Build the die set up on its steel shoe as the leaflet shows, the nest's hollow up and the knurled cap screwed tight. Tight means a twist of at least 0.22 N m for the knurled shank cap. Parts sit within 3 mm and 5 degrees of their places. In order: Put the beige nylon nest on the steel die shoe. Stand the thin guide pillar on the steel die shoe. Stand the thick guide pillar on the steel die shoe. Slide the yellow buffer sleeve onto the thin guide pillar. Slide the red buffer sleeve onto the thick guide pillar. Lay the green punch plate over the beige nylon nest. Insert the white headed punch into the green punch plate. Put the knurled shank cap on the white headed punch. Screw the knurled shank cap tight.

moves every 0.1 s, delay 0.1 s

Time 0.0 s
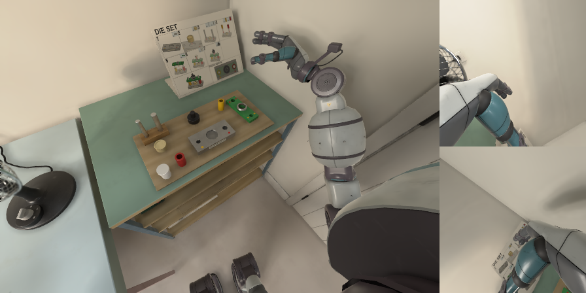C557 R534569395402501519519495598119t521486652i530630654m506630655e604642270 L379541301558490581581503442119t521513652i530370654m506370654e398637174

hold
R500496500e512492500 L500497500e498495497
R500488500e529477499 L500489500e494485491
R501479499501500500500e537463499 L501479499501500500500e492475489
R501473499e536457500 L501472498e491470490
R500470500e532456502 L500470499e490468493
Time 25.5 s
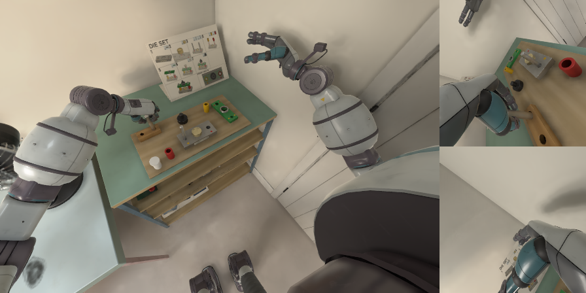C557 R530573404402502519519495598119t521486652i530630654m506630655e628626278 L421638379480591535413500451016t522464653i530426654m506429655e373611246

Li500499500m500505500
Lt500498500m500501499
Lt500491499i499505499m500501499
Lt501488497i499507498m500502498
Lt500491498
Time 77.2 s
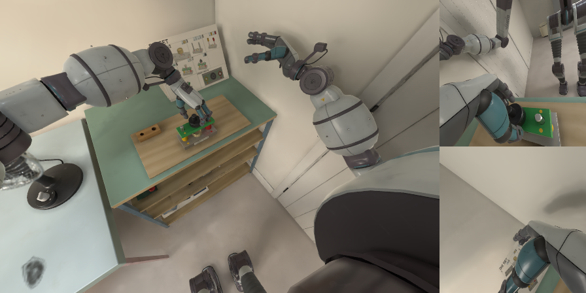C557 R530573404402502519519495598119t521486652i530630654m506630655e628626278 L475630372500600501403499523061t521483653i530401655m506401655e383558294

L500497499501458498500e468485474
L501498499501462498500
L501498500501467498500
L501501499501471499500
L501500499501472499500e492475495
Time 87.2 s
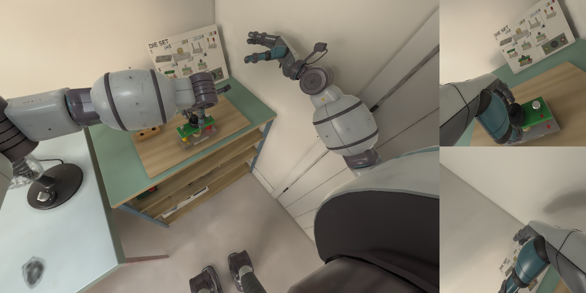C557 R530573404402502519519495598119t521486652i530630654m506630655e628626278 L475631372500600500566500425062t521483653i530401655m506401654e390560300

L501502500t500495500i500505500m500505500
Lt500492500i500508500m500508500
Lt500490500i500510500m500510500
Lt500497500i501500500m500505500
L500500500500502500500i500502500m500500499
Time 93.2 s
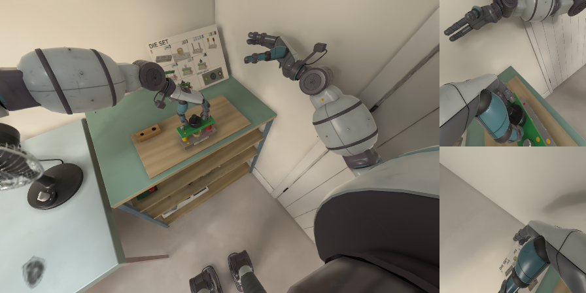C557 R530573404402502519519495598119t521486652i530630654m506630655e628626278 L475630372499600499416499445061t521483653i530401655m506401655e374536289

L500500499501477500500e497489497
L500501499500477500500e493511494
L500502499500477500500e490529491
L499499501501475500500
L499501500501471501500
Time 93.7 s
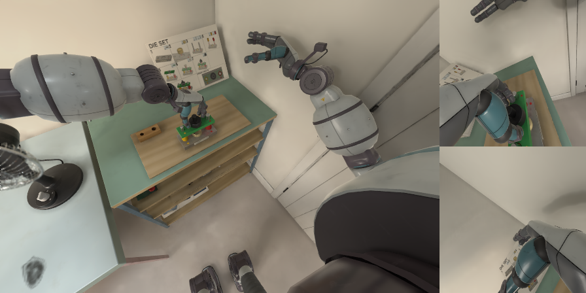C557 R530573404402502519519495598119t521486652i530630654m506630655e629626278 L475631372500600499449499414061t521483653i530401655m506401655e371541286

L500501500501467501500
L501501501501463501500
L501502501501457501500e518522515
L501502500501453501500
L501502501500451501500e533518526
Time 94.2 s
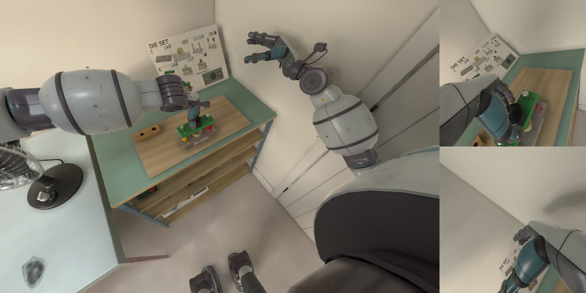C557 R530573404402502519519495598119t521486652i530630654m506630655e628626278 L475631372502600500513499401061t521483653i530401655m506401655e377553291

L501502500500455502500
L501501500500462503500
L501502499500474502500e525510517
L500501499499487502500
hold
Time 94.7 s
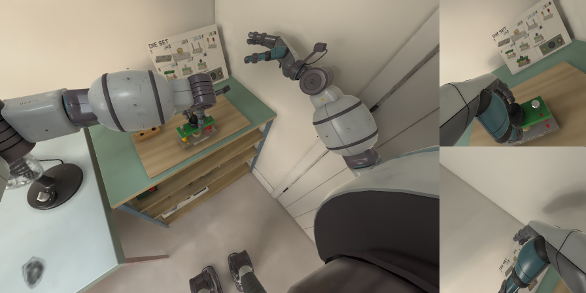C557 R530573404402502519519495598119t521486652i530630654m506630655e628626278 L475631372501600500566500425061t521483653i530401655m506401655e390559299

hold
L500501500
hold
hold
hold
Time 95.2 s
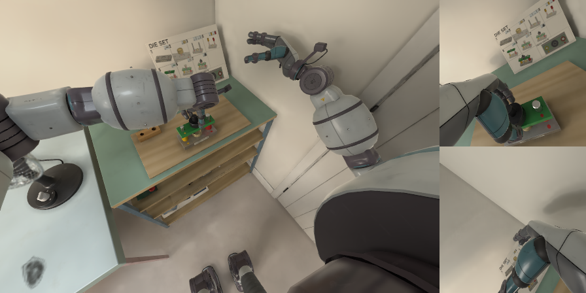C557 R530573404402502519519495598119t521486652i530630654m506630655e628626278 L475632372500600500566500425061t521483653i530401655m506401655e391559300

L500501501
hold
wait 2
Lt500497500i500503500m500503500
L500501499t500493500i500507500m500507500
Lt500490500i500510500m500510500
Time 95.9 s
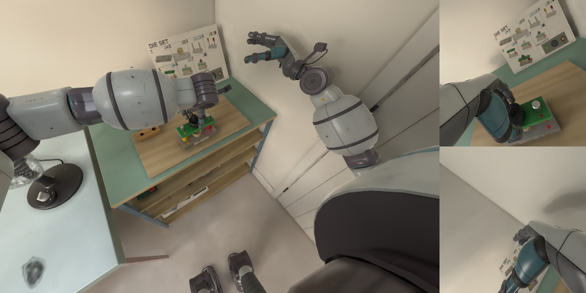C557 R530573404402502519519495598119t521486652i530630654m506630655e628626278 L475632372500600500566500425052t522478653i530406655m506406655e391559300

L500501500t500491500i500506500m500505500
Lt500502500i500500499
L500501500500502500500t500495499i500505499m500501499
L500501500500512500500t501488498i500509499m500504499
L500500500500524500500t501483497i500512498m500505498
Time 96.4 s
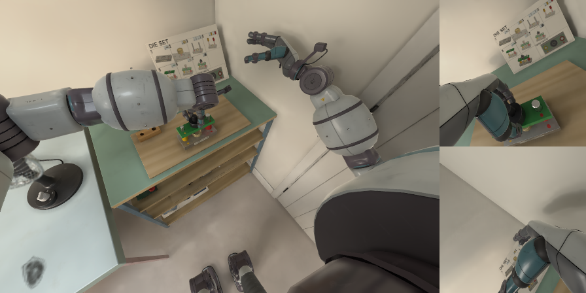C557 R530573404402502519519495598119t521486652i530630654m506630655e628626278 L475632372500600500560500420048t521477653i530407655m506409654e389559299

L500500500500536499500e471485480
L500500499500545499500t501483497i499512498m500506499
L500499499500549499500e466481474
L500500499500548499500e471480477
L499499500500544498500
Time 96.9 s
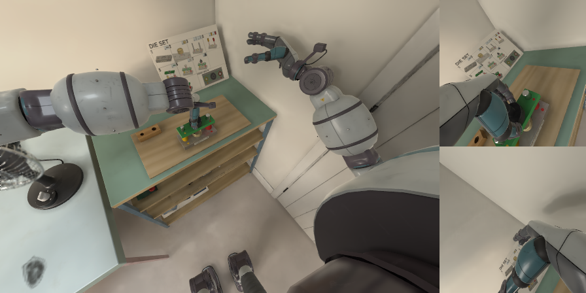C557 R530573404402502519519495598119t521486652i530630654m506630655e628626278 L475633372498600500478499402047t521476653i530408655m505410654e375550289

L500499500500539498500e487477489
L500500500500535498500e495470498
L500499500500530498500e501468503
L500499500499525499500
L500499501499523499500
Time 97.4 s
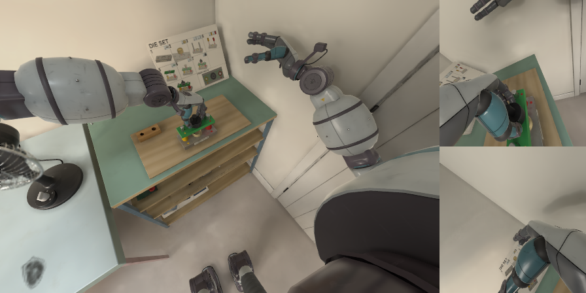C557 R530573404402502519519495598119t521486652i530630654m506630655e628626278 L475632372499600500429499430047t521476653i530408655m505410655e373536287

L500499501499524499500e503501503
L500499500500524499500e502511502
L500499500500524500500
L500499500500524500500
L500500500499525500500e507527504
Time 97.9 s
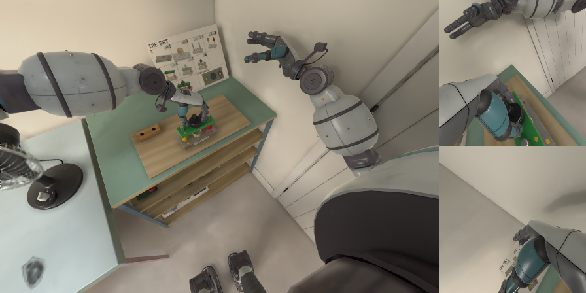C557 R530573404402502519519495598119t521486652i530630654m506630655e628626278 L475632372500600501407500463047t522476653i530408655m505410655e374543288

L500500500499531500500
L500500500500537500500e521524516
L501500500499543501500
L500500501499547501500e538512529
L501500501499548501500
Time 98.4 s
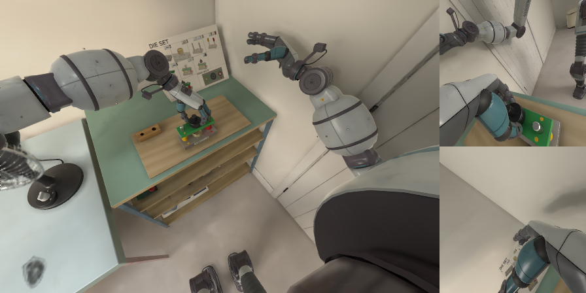C557 R530573404402502519519495598119t521486652i530630654m506630655e628626278 L475633372501600501409501540047t522476653i530408655m505411655e386555297

L501500500500549501500e546501531
L501500500500549502500
L501500500500549503500e549493528
L501500500500549503500
L501500500500549503500e542489521
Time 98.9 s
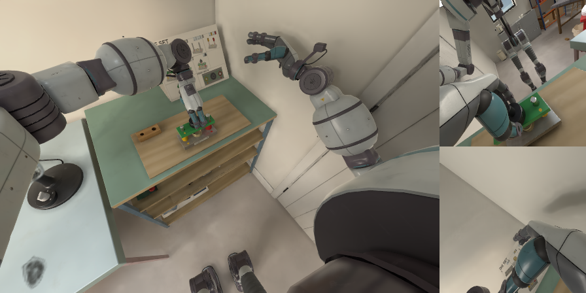C557 R530573404402502519519495598119t521486652i530630654m506630655e628626278 L475633372502600501466500594047t522476653i530408655m505411655e408555310

L501500500500543503500t499483497
L501500500500535503500e525489511
L500500500500523502500
hold
hold
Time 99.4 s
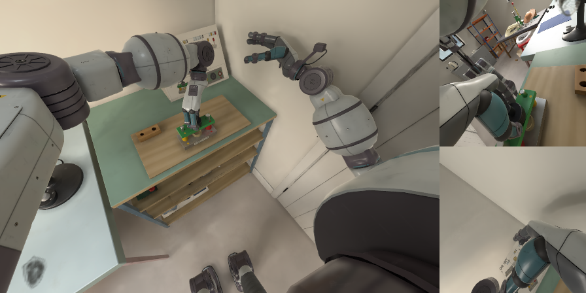C557 R530574404402502519519495598119t521486652i530630654m506630655e628626278 L475633372501600500519500598047t522476653i530408655m505411655e418551315

hold
L500500500500502502500t498484497i500511498
L500500500500503501500t499493499i500505499m500502499
Lt501500500i500499500m500499500
L500500500500498500500t501501500
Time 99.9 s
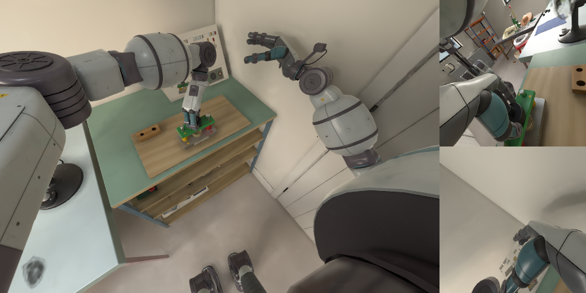C557 R530573404402502519519495598119t521486652i530630654m506630655e628626278 L475633372500600500521500598048t522477653i530408655m505410655e419550315

L500500500500487500500i500499500
L500499500500473500500t500501500m500499500e487505495
L498499500500462500500t500501500i500498500m500498500
L498498500500455500500t500505500i500495500m500493500e468508486
L498498500500451499500t500505500i500494500m500492500
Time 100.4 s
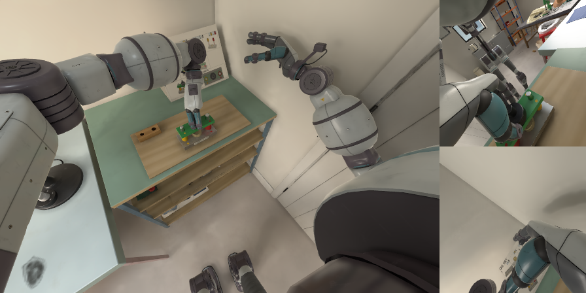C557 R530573404402502519519495598119t521486652i530630654m506630655e628626278 L475632372499600500461499592058t522482653i530403655m505405655e410553312

L498497500500450499500t500503500i500497500m500495500e456505477
L498498500500451499500
L499497500500451499500t500499500e452500471
L500499499501451498500
L499497500501451498500e455492468
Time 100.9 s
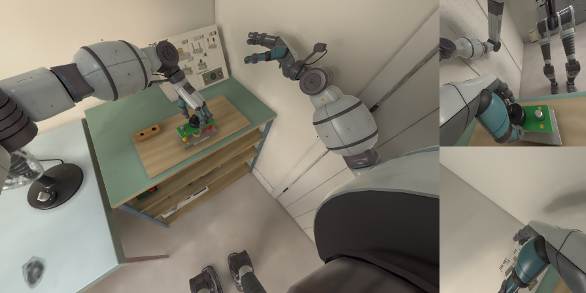C557 R530573404402502519519495598119t521486652i530630654m506630655e628626278 L475631372498600500404498527061t522483653i530401655m505401655e388554299

L499497500501454498500
L500497500501457498500e470477476
L501500498501463498500
L500498500502470498500
L500500499501475499500e492472494
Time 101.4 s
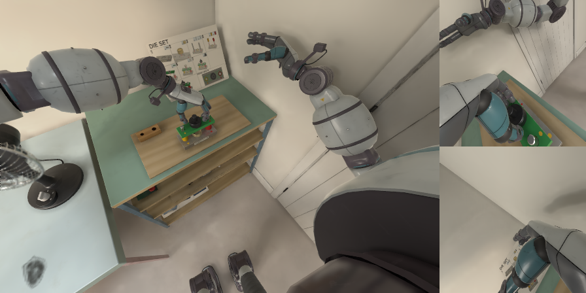C557 R530574404402502519519495598119t521486652i530630654m506630655e628626278 L475631372499600499409499459061t522483653i530401655m505401655e374543289

L500500500501476499500
L500500500501476499500e500472499
L500501499500477500500e497492497
L500501499500477500500e492515493
L500502499501477500500e491530491
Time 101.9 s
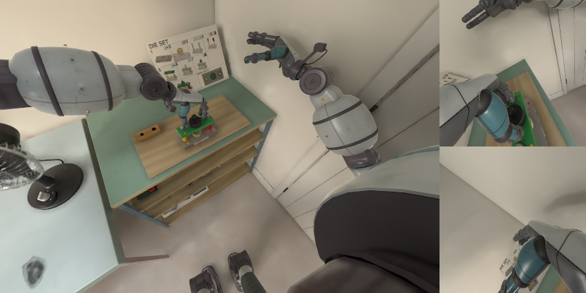C557 R530573404402502519519495598119t521486652i530630654m506630655e628626278 L475631372500600499434499424061t522483653i530401655m505401655e372536287

L499500501501474501500
L499501501501470501500
L501501500501467500500
L501501500501462501500
L500501501500456501500e519521517
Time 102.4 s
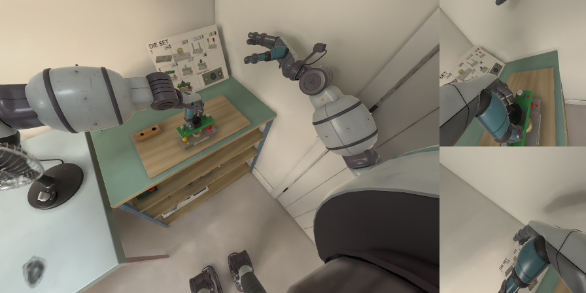C557 R530574404402502519519495598119t521486652i530630654m506630655e628626278 L475632372501600499482499402061t522483653i530401655m505401655e373549287

L500502501500452501500
L500502501500451502500e534518527
L501501500500456503500
L501501499500464503500e533512522
L501502499500477502500
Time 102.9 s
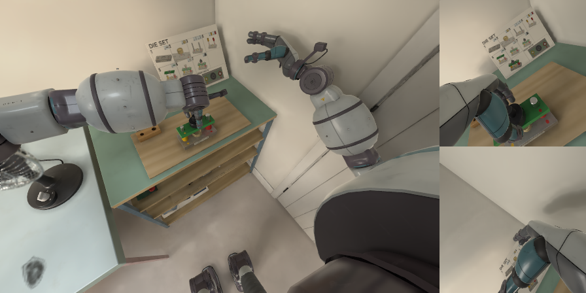C557 R530573404402502519519495598119t521486652i530630654m506630655e628626278 L475632372502600500559499419061t522483653i530401655m505401655e388559298

L500501500500490502500
hold
hold
hold
hold
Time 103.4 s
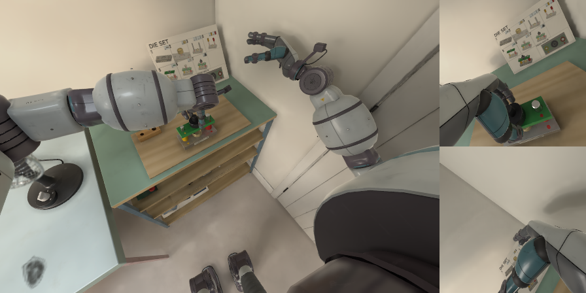C557 R530573404402502519519495598119t521486652i530630654m506630655e628626278 L475632373500600500566500425061t522483653i530401655m505401655e391560300

L500501500t499498500i500502500m500503500
Lt499494500i500506500m500506500
L500501500t500491500i500509500m500509500
Lt500489500i500510500m500506500
Lt500501500i500501500m500506500
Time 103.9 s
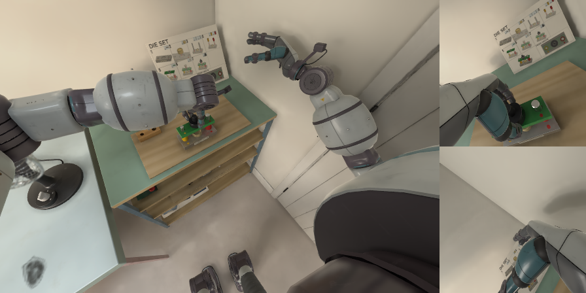C557 R530573404402502519519495598119t521486652i530630654m506630655e628626278 L475633373500600500566500425049t521477654i530407655m505409655e391560300

L500501500500502500500t500497499i500504499m500502499
L500501500500512500500t501488498i499509498m501504498
L500500499500524500500t502479496i499514497m501505498e480489488
L500500499500536500500t502478496i500514497m501506498
L500500499500544499500t502478495i500515497m500507498e466482476
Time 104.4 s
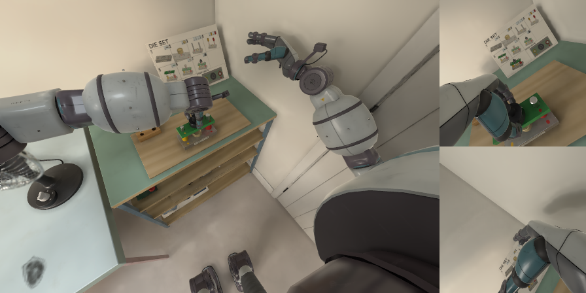C557 R530573404402502519519495598119t521486652i530630654m506630655e628626278 L475633372499600500538500408047t521477653i530408655m506410654e384556295

L500500499500548499500t502478496
L500499500500549499500e472480477
L500499500500544498500
L500500500499539498500
L500500499499535498500e496470498
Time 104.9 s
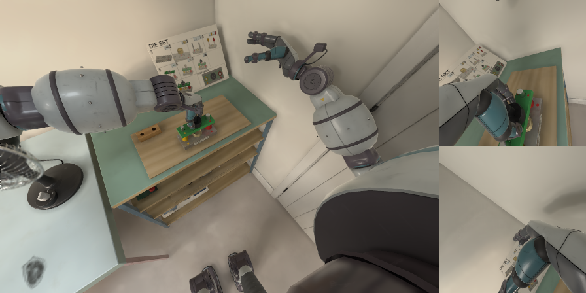C557 R530573404402502519519495598119t521486652i530630654m506630655e628626278 L475633372499600500458499409047t521476653i530409655m505410654e372546287

L500499500500530499500e502466503
L500499500500525499500
L500499500499524499500
L500499501499524499500e503499504
L500499501500524499500e502510503
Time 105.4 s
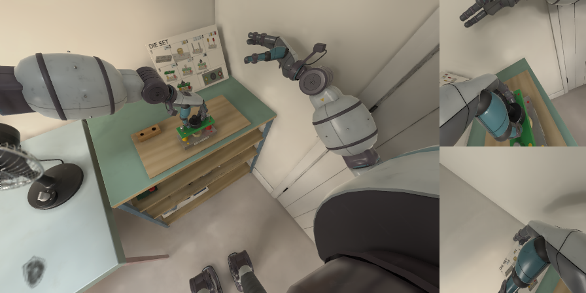C557 R530573404402502519519495598119t521486652i530630654m506630655e628626278 L475633372499600500420500440047t521477653i530409655m505410654e374536288

L500499500500524499500
L500499500499524500500
L500499500499526500500
L500499500500532500500e514527510
L500500500500538500500
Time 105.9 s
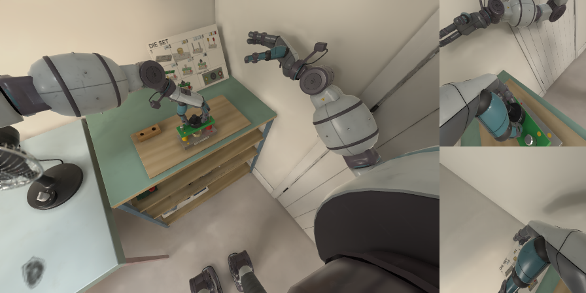C557 R530573404402502519519494598119t521486652i530630654m506630655e628626278 L475633372500600501400500492047t522476653i530409655m505410654e376550290

L501500500499543501500e531518524
L501500500499547501500
L501500500499549501500e545505532
L501500500499549502500
L501500500499549502500e549495530
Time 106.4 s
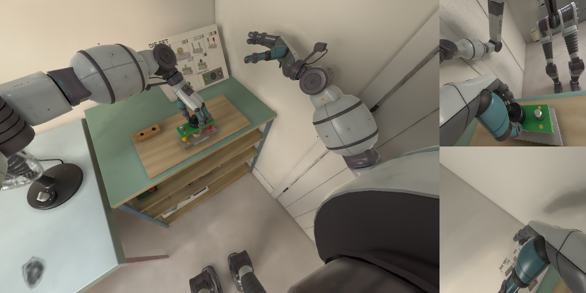C557 R530573404402502519519495598119t521486652i530630654m506630655e628626278 L475633372501600501430500571047t522477653i530409655m505411654e395556303

L501500500499549502500
L501500500500549502500t499478495e545490523
L501500500500549502500
L500500499500543503500e532488515
L501501499500535503500t494479496m501505499
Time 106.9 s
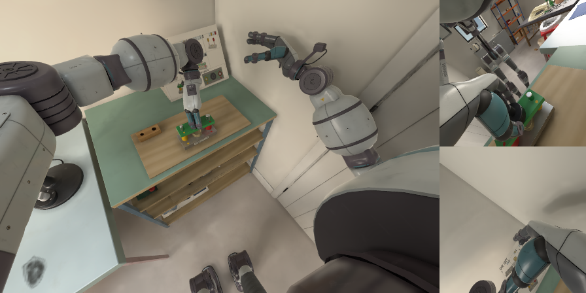C557 R530573404402502519519495598119t521486652i530630654m506630655e628626278 L475633372502600500505500600045t529476653i530409655m505412654e415552314

L501500500500522502500t490479496i500515497
L500500500500510502500
Lt487480495
hold
Lt485480495
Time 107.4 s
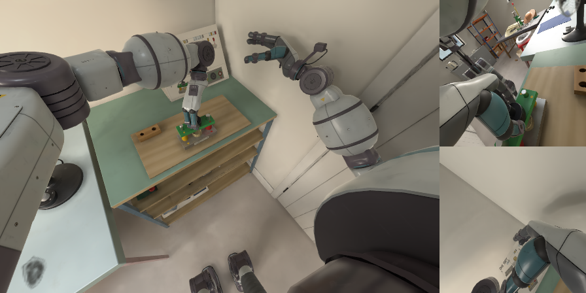C557 R530573404402502519519495598119t521486652i530630654m506630655e628626278 L475633373501600500517500599045t530475653i529409655m505412654e418550315

L500500500500497501500
L499500500500491500500t484480495
L498501499500488500500e493502497
L498501499500487500500
L499500499500487500500
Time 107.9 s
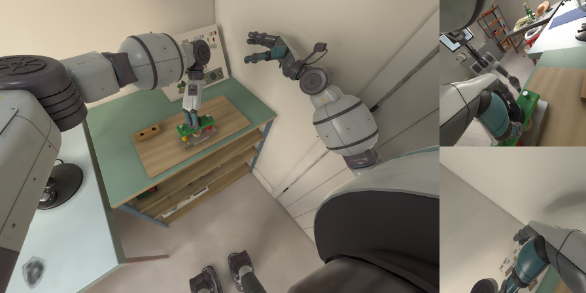C557 R530573404402502519519494598119t521486652i530630654m506630655e628626278 L474633373500600500498500600046t521476653i530410654m505410654e416552314

L499500500500488500500
L499500500500492500500t495479495i500513497m501508498
hold
Lt500480496
hold
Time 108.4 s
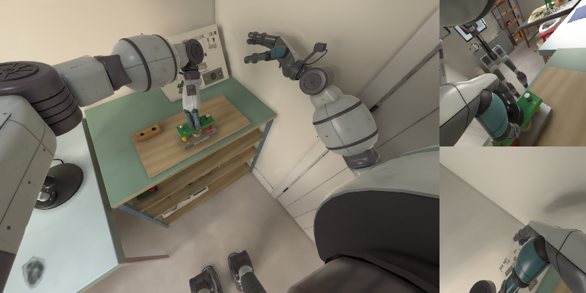C557 R530573404402502519519495598119t521486652i530630654m506630655e628626278 L474633372500600500485500599046t516476653i531410654m506409655e413553313

hold
hold
L499500500t501479496m501509498
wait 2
Lt502479496i499512498
hold
L499499500
L498499500t503479496
hold
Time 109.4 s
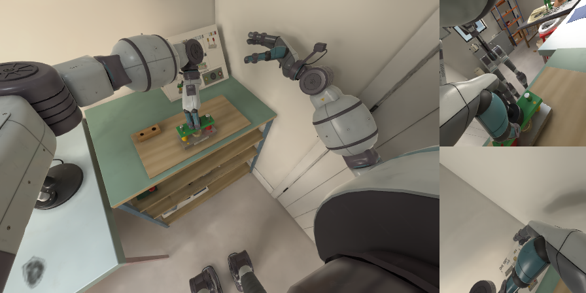C557 R530573404402502519519495598119t521486652i530630654m506630655e628626278 L473633372500600500486500599046t517476653i530410655m506409655e412553312

hold
hold
L500499500500501500500t502487498i500508499m500506499
L500499500500503500500t500498500i500501500m500501500
Lt500501500i500499500m500499500
hold
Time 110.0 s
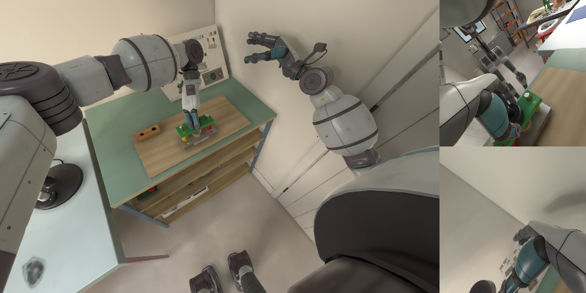C557 R530573404402502519519495598119t521486652i530630654m506630655e628626278 L473633372500600500488500599048t519478653i531410655m506409655e413553313

L499499500501499500500t499500500i500499500m500499500
L499498500500497500500t499500500i500499500m500499500e497495500
L500494500t499503500i500496500m500496500e498494500
L500491500t501507500i500492500m500492500
L501485499t502509500i499490500m500490500
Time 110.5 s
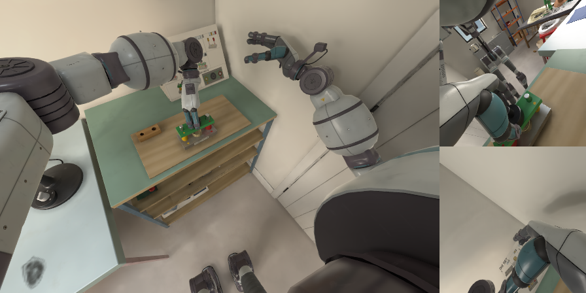C557 R530573404402502519519495598119t521486652i530630654m506630655e628626278 L473631372500600500486500599055t518480653i531406655m506405655e412551312

L500479498501499500500t503506500
L495469495502495500500m500497500e482482493
L489462490503491499500e469477487
L481459483505488498500e455477478
L475461476505486497500e447480470
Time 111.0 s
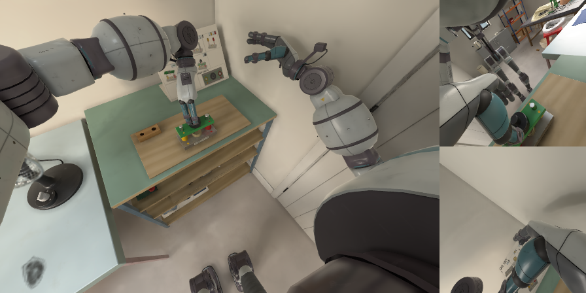C557 R530573404402502519519495598119t521486652i530630654m506630655e628626278 L469614368500600505474495597070t521487653i530397655m505396655e399542307

L470463472505485497500e445480464
L468467469505486497500e446483460
L468472468504486498500e450487458
L470477470503487498500e456490458
L476485477503490498500e467493466
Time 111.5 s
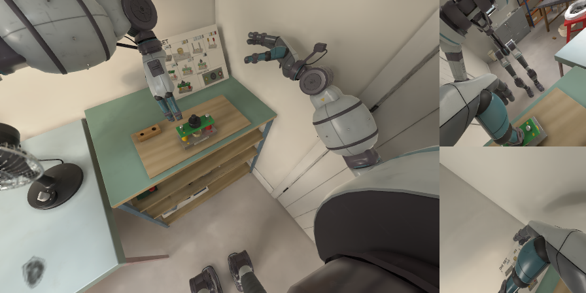C557 R530573404402502519519495598119t521486652i530630654m506630655e628626278 L454598355501599515452487587070t521487653i530397655m505396655e372533287

L484493484502494498500
L492498492500497499500
hold
hold
hold
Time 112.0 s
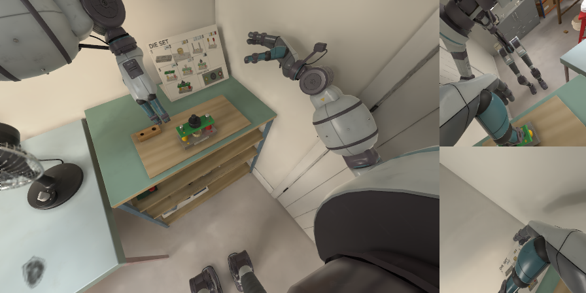C557 R530573404402502519519495598119t521486652i530630654m506630655e628626278 L448595349501598518445486582070t521487653i530397655m505396655e366532280

hold
hold
hold
hold
hold
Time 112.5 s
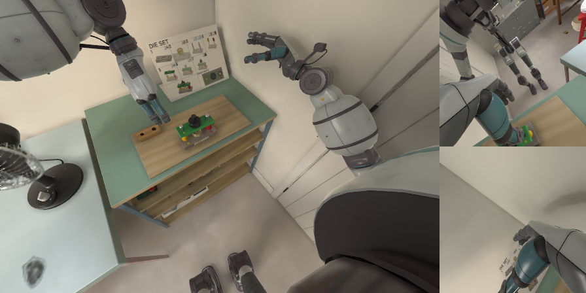C557 R530573404402502519519495598119t521486652i530630654m506630655e628626278 L448595349502598517445486582070t521487653i530397655m505396655e366532280

hold
hold
hold
hold
hold
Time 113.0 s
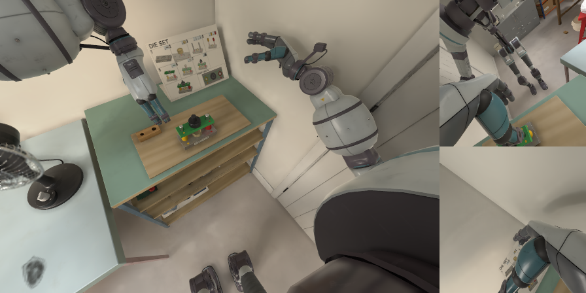C557 R530573404402502519519495598119t521486652i530630654m506630655e628626278 L448595349501598517445486583070t521487653i530397655m505396655e366532280

hold
hold
hold
hold
hold
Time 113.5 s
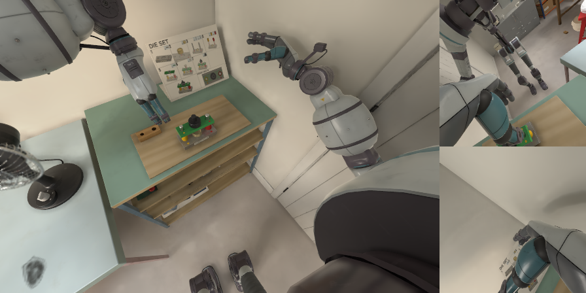C557 R530573404402502519519495598119t521486652i530630654m506630655e628626278 L448595349501598517445486583070t521487653i530397655m505396655e366532280

done
